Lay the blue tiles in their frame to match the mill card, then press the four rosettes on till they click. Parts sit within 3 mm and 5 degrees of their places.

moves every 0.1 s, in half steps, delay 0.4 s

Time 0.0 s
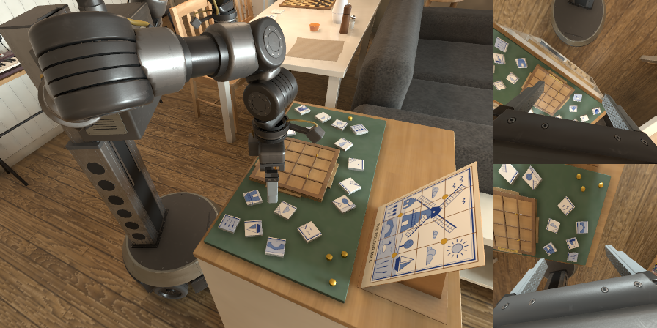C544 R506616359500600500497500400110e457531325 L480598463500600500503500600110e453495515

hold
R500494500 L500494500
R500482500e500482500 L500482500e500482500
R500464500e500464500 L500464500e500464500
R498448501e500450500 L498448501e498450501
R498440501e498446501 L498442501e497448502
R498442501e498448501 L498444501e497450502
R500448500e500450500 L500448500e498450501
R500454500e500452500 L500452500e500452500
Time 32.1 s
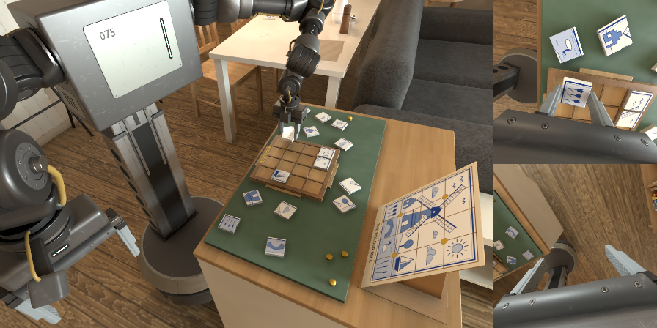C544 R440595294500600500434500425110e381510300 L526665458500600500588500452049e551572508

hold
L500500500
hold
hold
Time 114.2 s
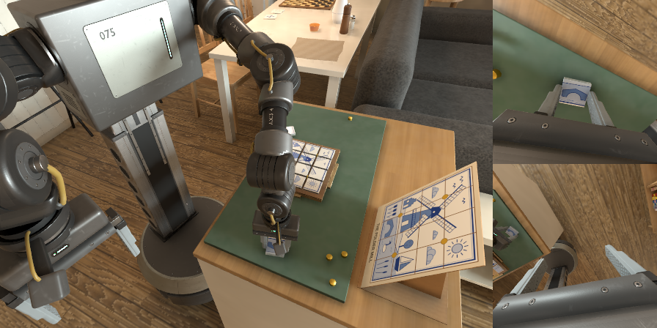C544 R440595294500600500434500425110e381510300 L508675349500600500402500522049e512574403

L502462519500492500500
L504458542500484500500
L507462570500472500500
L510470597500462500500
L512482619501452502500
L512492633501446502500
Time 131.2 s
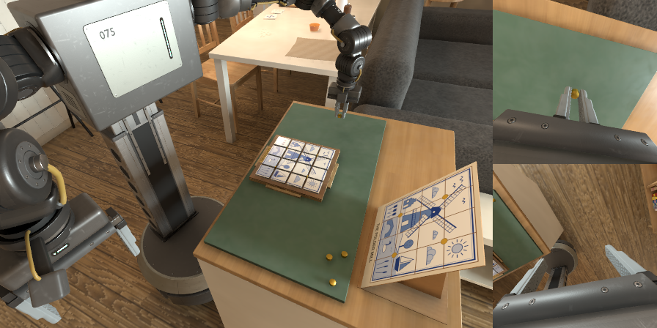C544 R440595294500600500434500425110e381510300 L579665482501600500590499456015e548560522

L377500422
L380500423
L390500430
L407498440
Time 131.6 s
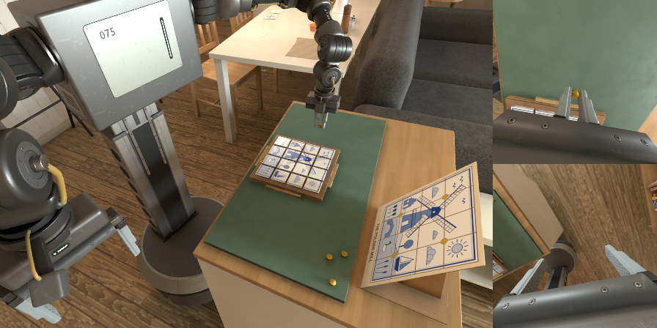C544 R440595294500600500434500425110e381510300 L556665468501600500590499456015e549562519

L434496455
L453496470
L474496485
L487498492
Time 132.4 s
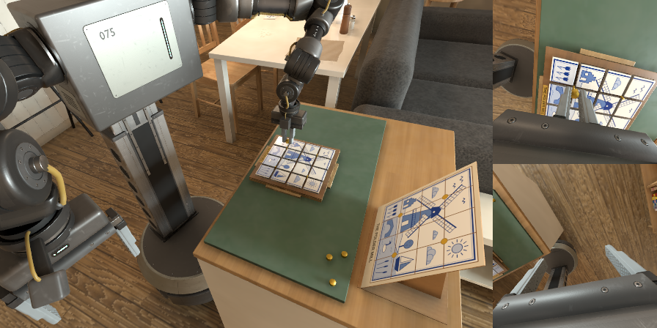C544 R440595294500600500434500425110e381510300 L526664448500600500590500456015e555567494

hold
L500510500
L500520500e500506493
L500526500
L500522500
L500516500
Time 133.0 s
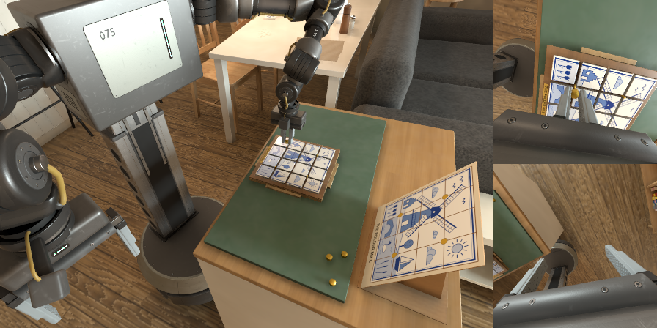C544 R440595294500600500434500425110e381510300 L525664448500600500590500456015e555567493

L500512500
L500508500
L500508500
L501508502
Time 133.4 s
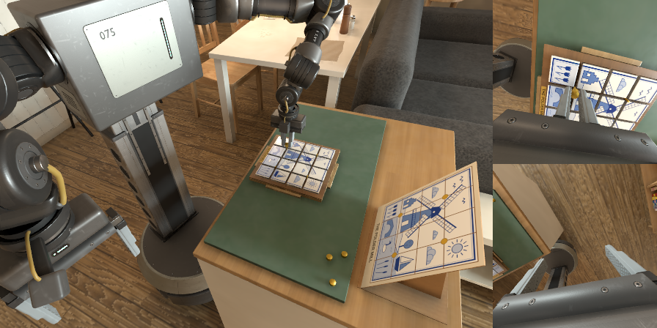C544 R440595294500600500434500425110e381510300 L525668448500600500590500456015e555569492

hold
hold
hold
L500500500502500499510
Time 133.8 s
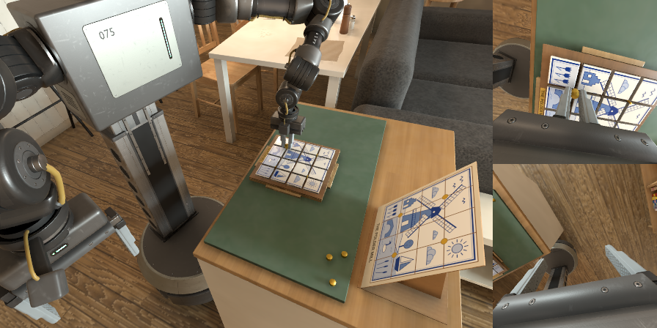C544 R440595294500600500434500425110e381510300 L525670448500600500590500456015e555570492

L500502500502500499509
hold
hold
hold
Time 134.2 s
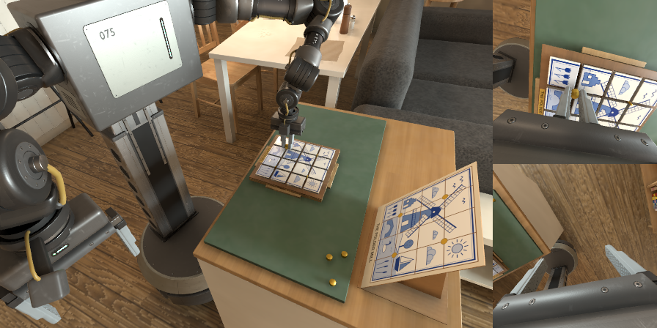C544 R440595294500600500434500425110e381510300 L525670448500600500590500456015e555570493

L500498500
L500492500
L500478500
L500474500
L500480500
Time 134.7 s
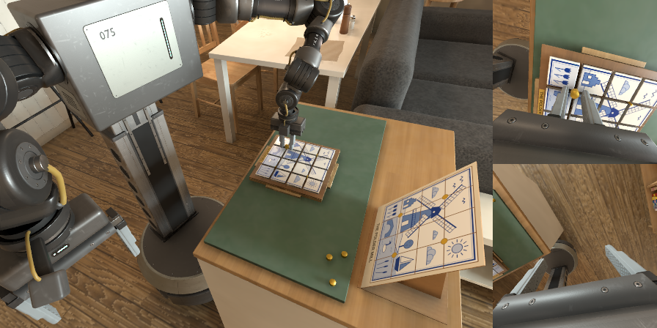C544 R440595294500600500434500425110e381510300 L525671448500600500590500456025e555571492

hold
hold
hold
L500500500500500500476
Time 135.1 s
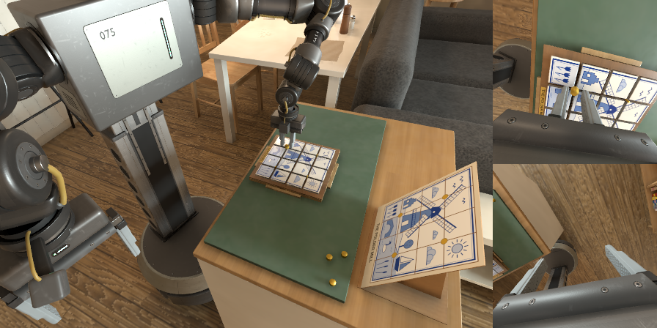C544 R440595294500600500434500425110e381510300 L526667448501600500590500456024e555569492

hold
hold
hold
hold
hold
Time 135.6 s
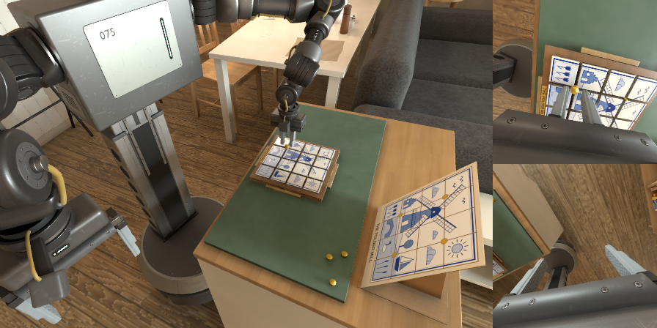C544 R440595294500600500434500425110e381510300 L526667448500600500590500456024e555568492

L500504500
L500514500
L500522500
L500524500
L500528500
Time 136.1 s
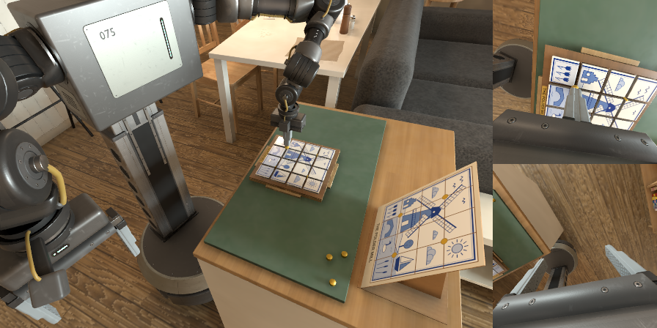C544 R440595294500600500434500425110e381510300 L525667448500600500590500456000e555568492

L500532500
L500536500
L500536500500500503500
hold
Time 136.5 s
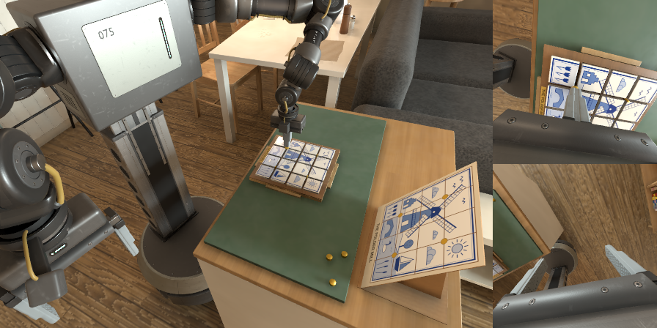C544 R440595294501600500434500425110e381510300 L525668448501600500590499456000e555569492

L504504499500500500510
L504504499500500500505
R507500500
hold
hold
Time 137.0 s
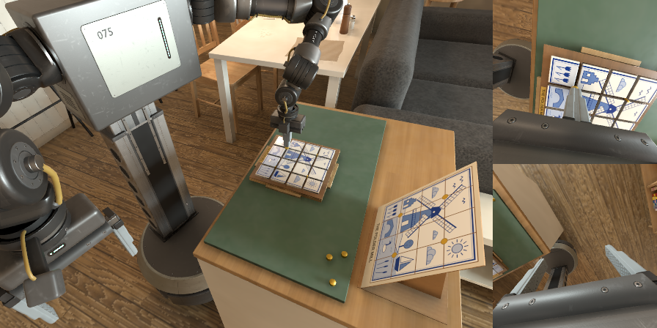C544 R439595294501600500434500425110e381510299 L525668448501600500590499456000e555570492

L503502500
L503500500
hold
L501490502
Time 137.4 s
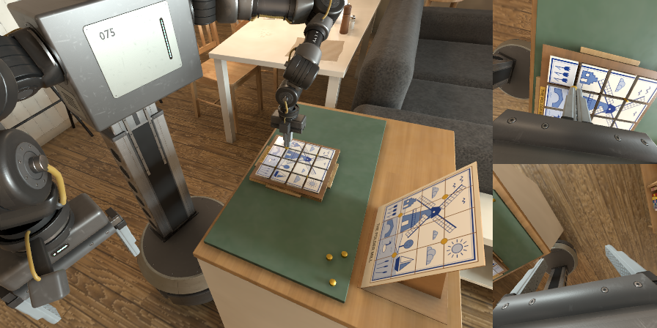C544 R440595294500600500434500425110e381510300 L526668447501600501590499456000e555569492

L501480502
L500468500
L500466500
L499472498
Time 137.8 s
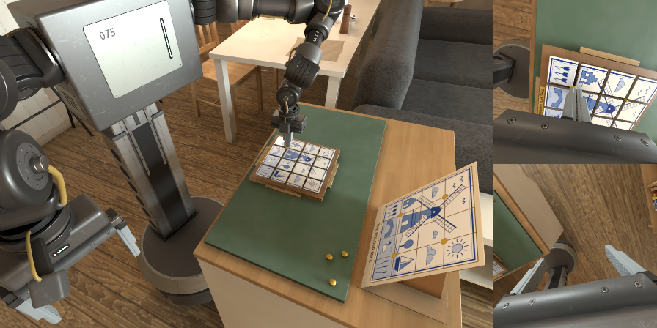C544 R440595294500600500434500425110e381510300 L526668447501600500590499456000e555569492

L498482501
hold
L500496500
hold
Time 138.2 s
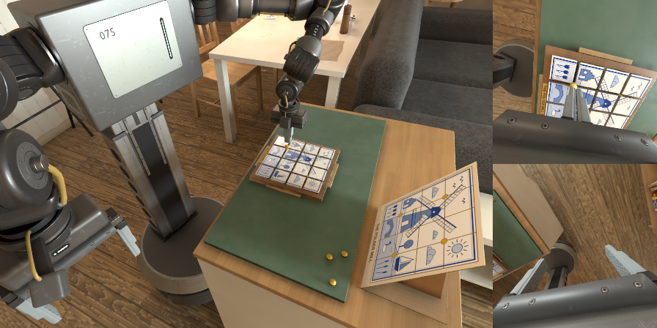C544 R440595294500600500434500425110e381510300 L526662448501600500590499456000e555566493

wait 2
B500500502
B500500509
B500500521
B500500535
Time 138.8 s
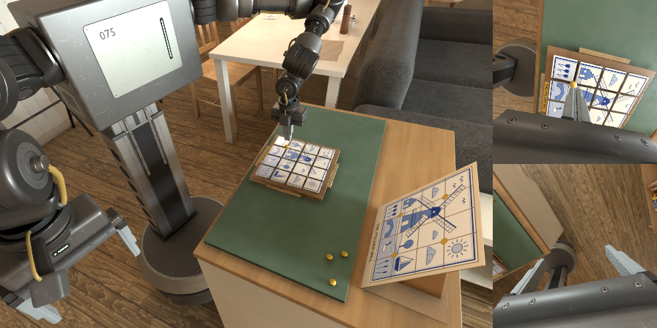C544 R440595294500600500434500425110e381510300 L526660448501600500590499456000e556565493

R504498502 L502502503 B500500547
B500500557
L501500504 B500500566
R501500502 B500500573
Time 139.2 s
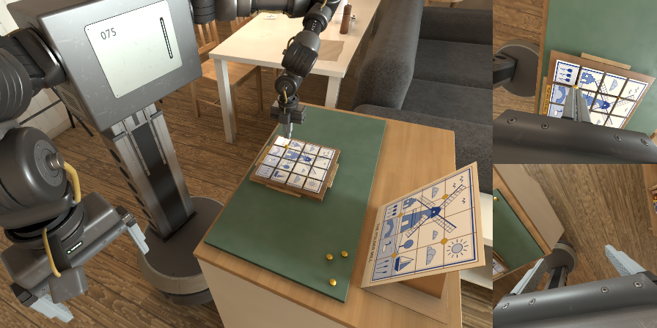C544 R446595295500600500437500423110e384510299 L526660452501600501591499459000e554565496

B500500578
R501500502 B500500582
B500500582
B500500580
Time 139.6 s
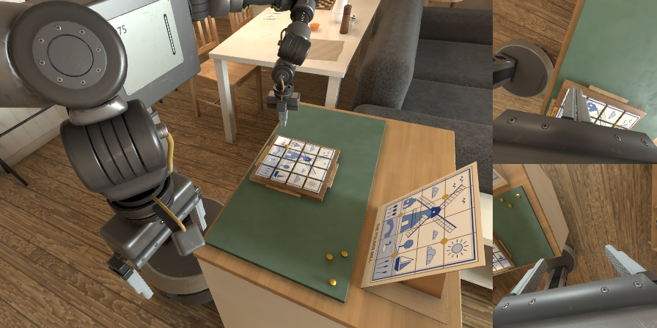C544 R470595304500600500451500413110e407510297 L523661472501600501597499475000e544565519

B500500577
B500500571
B500500565
B499500555
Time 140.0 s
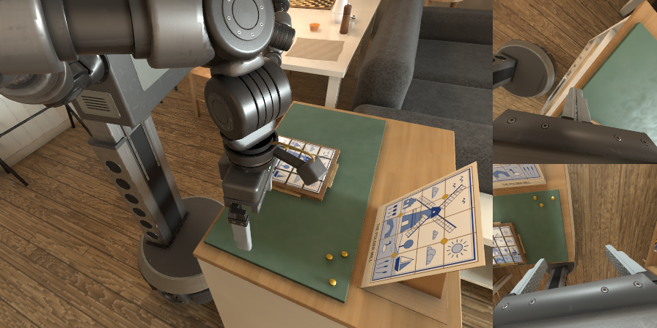C544 R501595323500600500472500404110e441510302 L513661498501600501600499498000e524565548

R499500498 B499500545
R498500497 B500500533
L500500497 B500500519
R499502496
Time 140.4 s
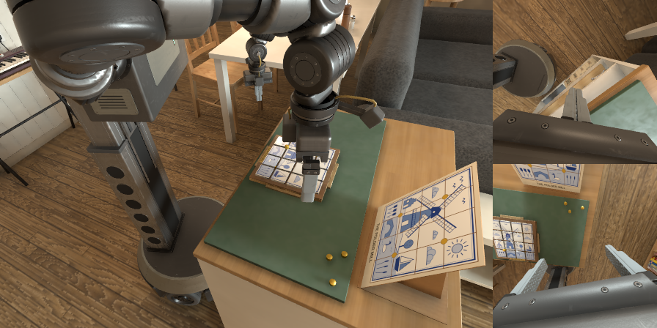C544 R523595344500600500491500400110e469510312 L500661518501600501598499517000e500565570

R498502494 L502500496
hold
hold
R500498503
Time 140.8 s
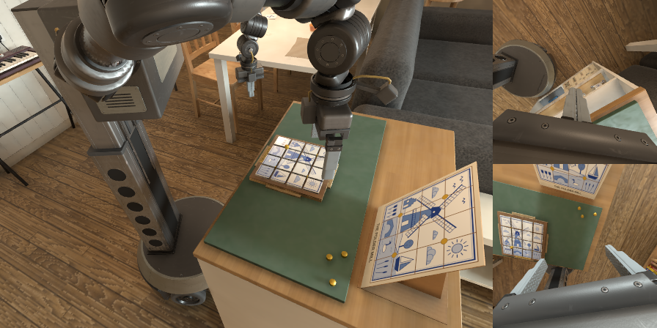C544 R531595354500600500500500400110e482510319 L494661526501600501597499526000e486565579

hold
hold
hold
R504518495500494500460 L502480499500500500540
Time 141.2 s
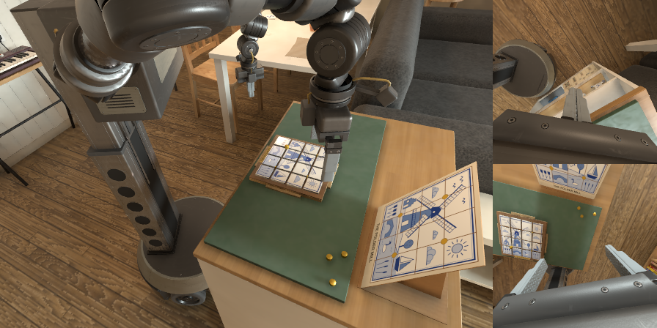C544 R530595353500600500500500400110e482510318 L494661526501600501597499526000e486565579

R510542490500486500460 L504456499500500500540
R518574481500474500460 L513420500500500500540
R525600474500464500460e518532494 L522398499498500501540e501412504
R528624467500456500460e534588485 L528390501498500501540e498398501
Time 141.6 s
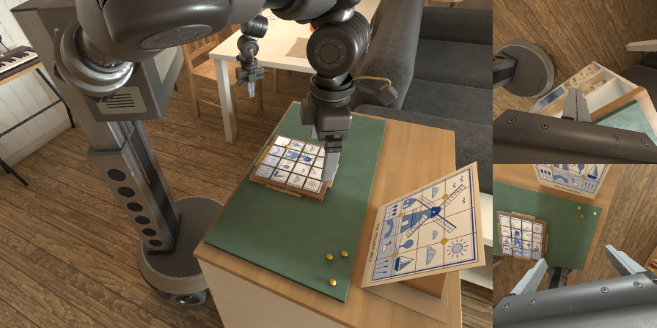C544 R530595354500600500500500400110e482510318 L494661526501600501597499525000e486565579

R530638467500452500460e537614482 L530398500498500501528e498394497
R528646467500450500474e536632481 L524426502e494424495
R529650468500448500500e533612498 L519448498
R525652474499448498500e527608502 L508476501
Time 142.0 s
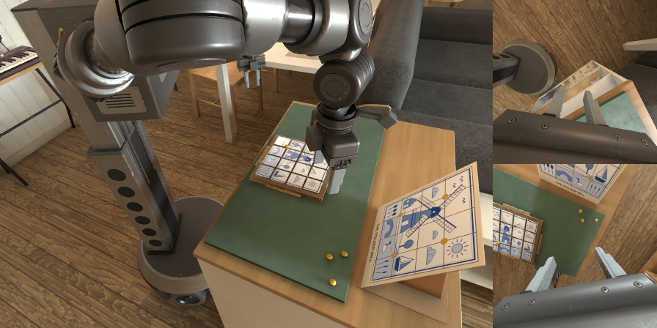C544 R534609350500600500518500402068e485516318 L497645526501600500597499525041e486556580

R522648479500448497500e526602511
R515636484500454497500
R512614489502460499500
R505588494500470500500
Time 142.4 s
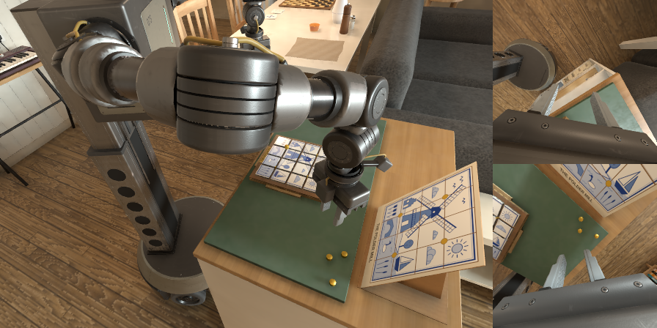C544 R539636344499600500548501412034e492537316 L501632526500600500597500525062e485540580

R503560498499478498500e503550508
R502534499
R500516500499494498500
R501504502
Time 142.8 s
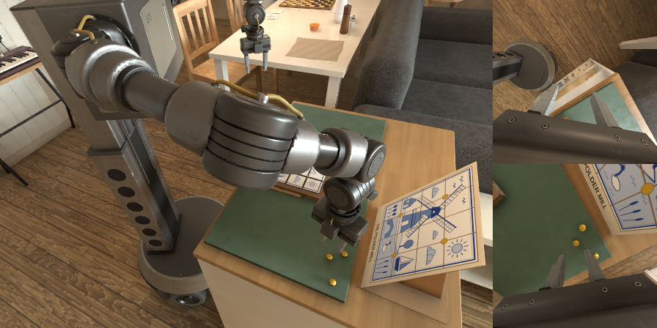C544 R542661341499600501571501430034e497554319 L501632526500600500597500525062e485539579

hold
hold
hold
hold
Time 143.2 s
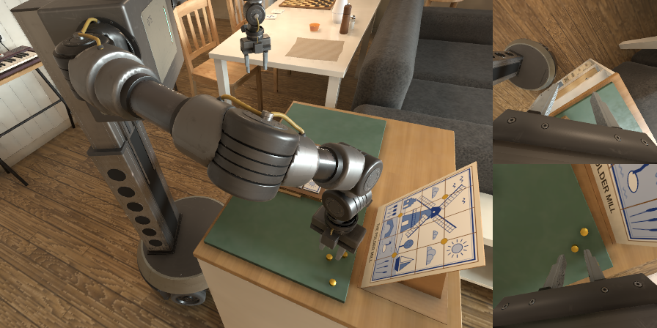C544 R542667341500600500576500435034e498561320 L501632526500600500597500525062e485539579

R502516499
R504532499
R503542500
R503538500
R500526500502502499500
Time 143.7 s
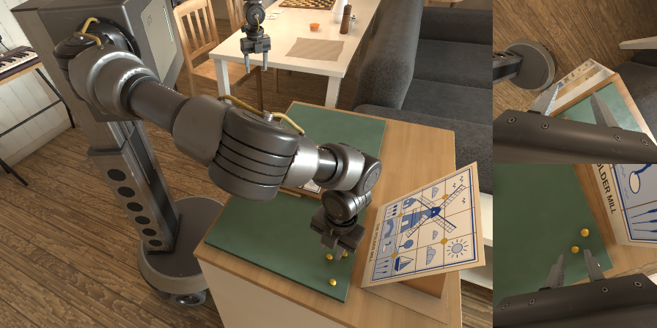C544 R542667341500600500576500436034e498561320 L501632526500600500597500525062e485539579

R499516498
R500506500
hold
hold
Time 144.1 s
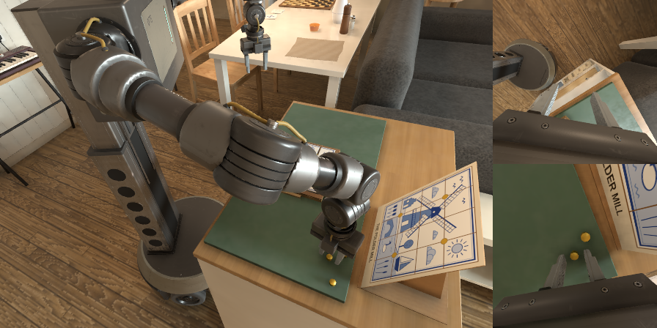C544 R543675341500600500576500435034e499565323 L501632526500600500597500525062e485539579

R500500500500500500474
hold
hold
hold
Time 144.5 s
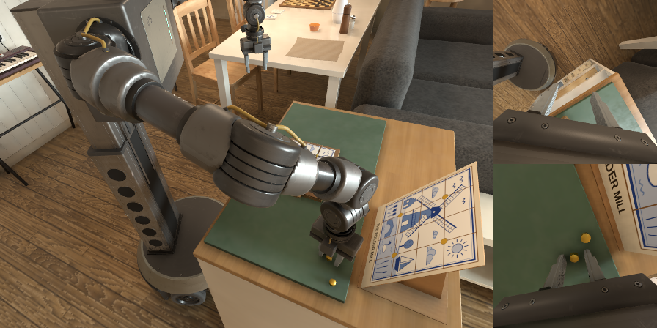C544 R543676341500600501576500435034e499567323 L501632526500600500597500525062e485539579

hold
hold
hold
hold
R498486501
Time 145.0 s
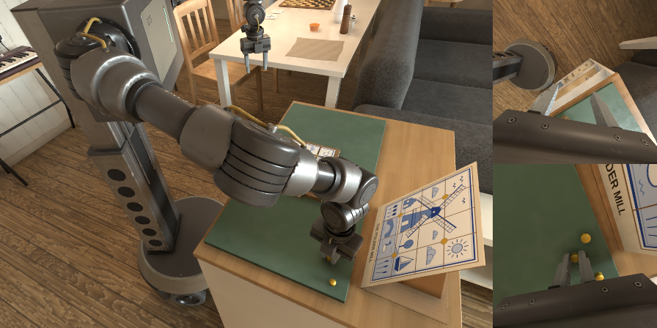C544 R543676341500600501576500435015e499567323 L501632526500600500597500525062e485539579

R498474504
R499462518
R498458537
R497458570
R495462596e528476534
R493476620e537484552
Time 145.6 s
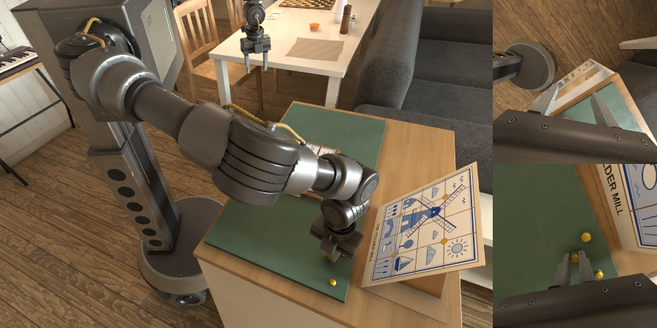C544 R543673341500600501576500435015e498566322 L501632526500600500597500525062e485539579

R492488633
R491498642
R491500642
R491500642
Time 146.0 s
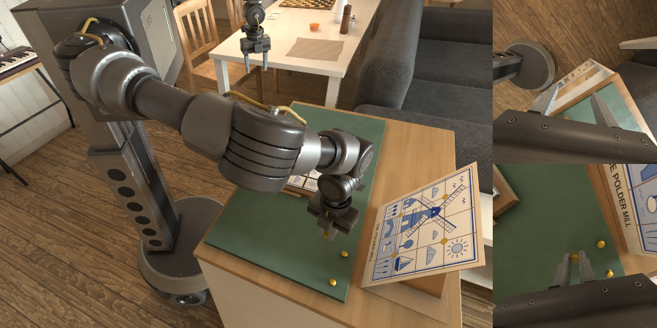C544 R542666355500600500576500435015e500561324 L501632526500600500597500525062e485539579

R490500637e539508598
R492498626
R493496608
R496494578
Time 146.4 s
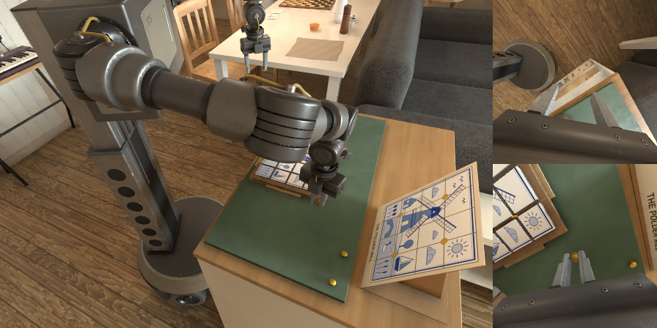C544 R540665381500600500576500435015e508562338 L501632526500600500597500525062e485539579

R495496554
R499496528
R498498514
hold
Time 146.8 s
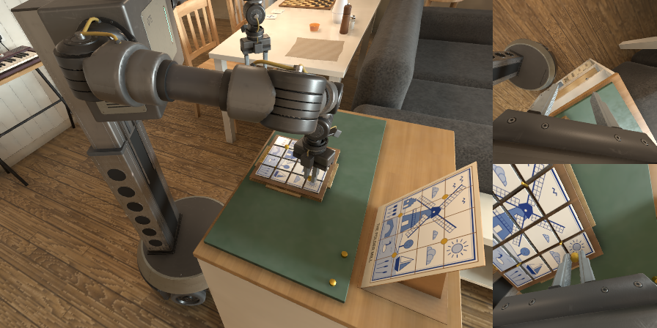C544 R539665404500600500576500435015e515564356 L501632526500600500597500525062e485539579

R500500503
hold
hold
hold
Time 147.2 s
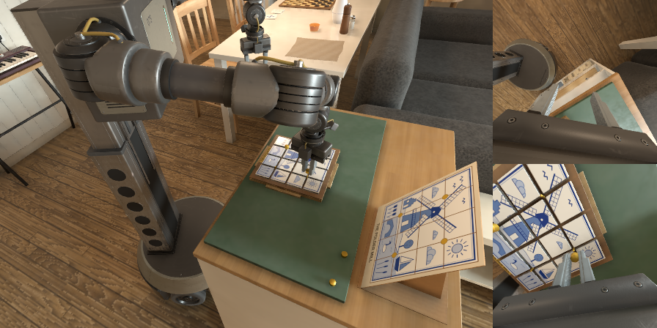C544 R538664409500600500576500435015e516565361 L501632526500600500597500525062e485539579

R501510502
R500520503
R500526503
R500522500
R502516499
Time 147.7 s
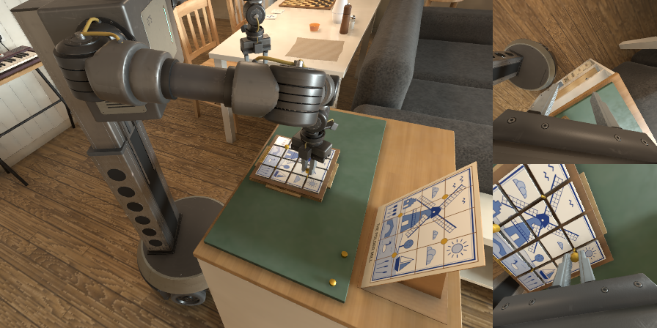C544 R538664410500600501576500435015e516565362 L501632526500600500597500525062e485539579

R500512500
R498510501
R500508500
R500506500
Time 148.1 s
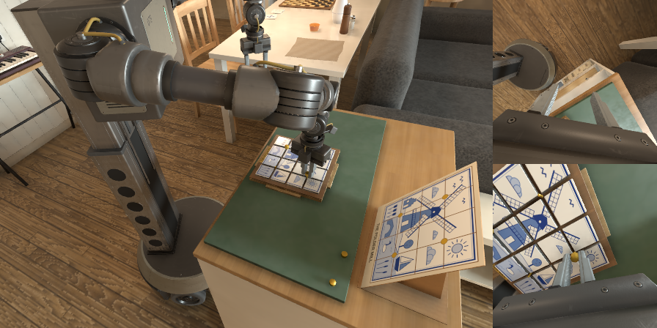C544 R539668410500600500576500435015e516567363 L501632526500600500597500525062e485539579

hold
hold
R500500500500500500510
R500500500498500501509
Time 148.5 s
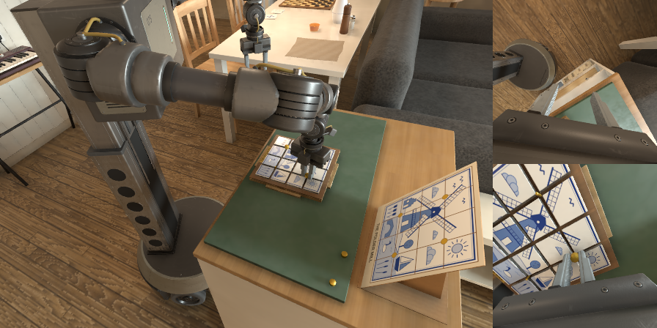C544 R539670410500600500576500435015e516569363 L501632526500600500597500525062e485539579

hold
hold
R500492500
R500480500
R500474500
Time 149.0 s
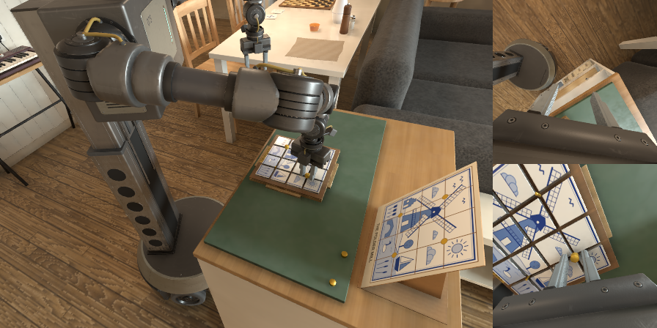C544 R538670410500600500576500435025e516569364 L501632526500600500597500525062e485539579

R500482500
R500492500
hold
R500498500500500500476
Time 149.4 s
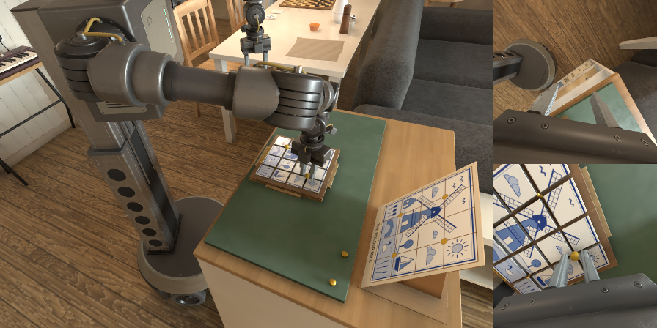C544 R539668410500600500576500435024e516568364 L501632526500600500597500525062e485539579

hold
hold
hold
R500502500
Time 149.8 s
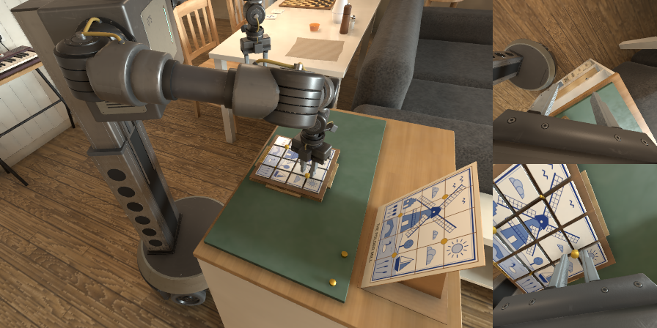C544 R539667411500600500576500435024e516567363 L501632526500600500597500525062e485539579

R500510500
R499520498
R499524498
R499526498e498510504
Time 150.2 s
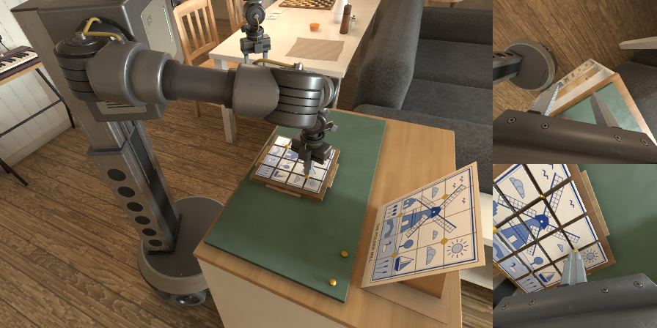C544 R539666411500600500576500435000e516567363 L501632526500600500597500525062e485539579

R499530498
R499534498
R499536498
hold
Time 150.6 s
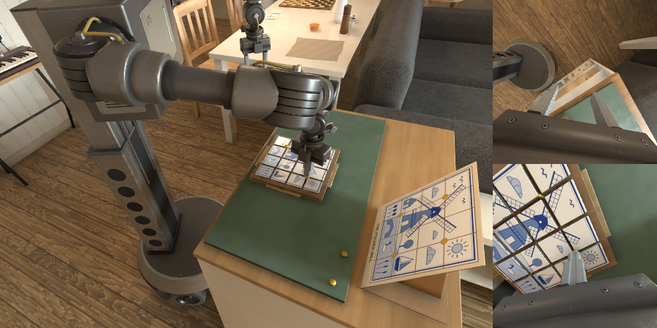C544 R539668411500600500576500435000e516568364 L501631526500600500597500525062e485539579

hold
R499524498
R499510496501500502534
R503494480
R507482460
R514480429
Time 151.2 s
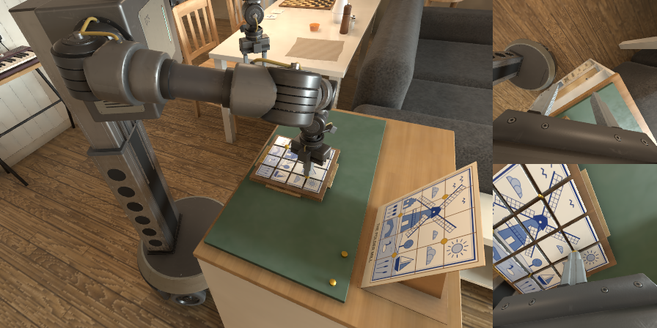C544 R539668411501600500576499435000e516567364 L500631526501600500597499525062e485539579

R518484407
R522496383e478480421
R527500370
R530500360
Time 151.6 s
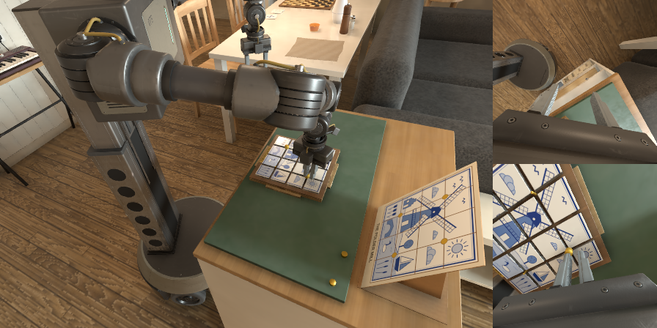C544 R540666406500600500576500435020e516566361 L501632526500600500597500525062e485539580

R527500362
R527500362
R526500365
R525502376e479494458
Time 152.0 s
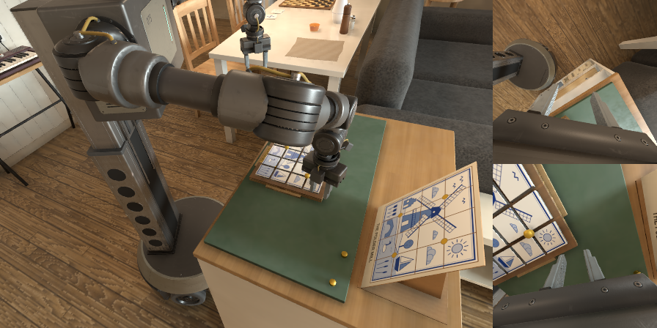C544 R544665384500600500576500435034e512562347 L501632526500600500597500525062e485539579

R520506397
R515510424
R512510446
R507508470
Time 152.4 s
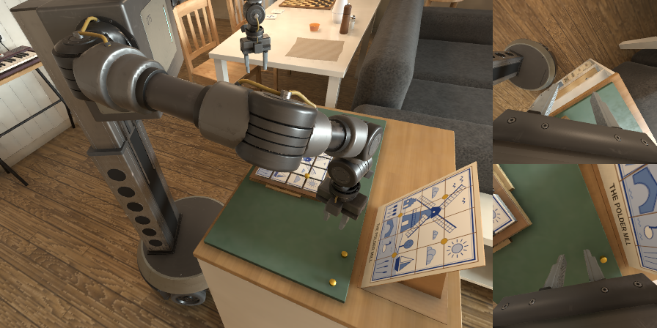C544 R549665361500600500576501435034e506562333 L501632526500600500597500525062e485539579

R504506485
hold
hold
R500500500
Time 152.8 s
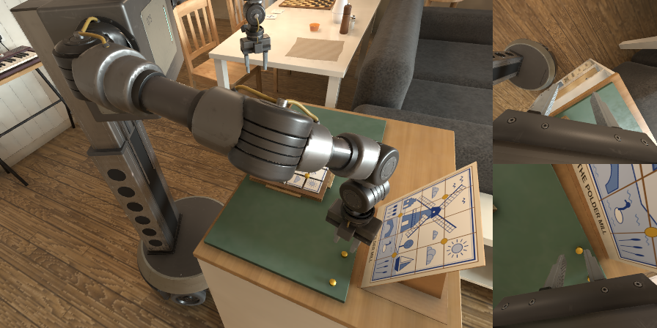C544 R552667344500600500576500435034e504562329 L501632526500600500597500525062e485539579

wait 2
R500516497
R502532496
R500544497
R502538499
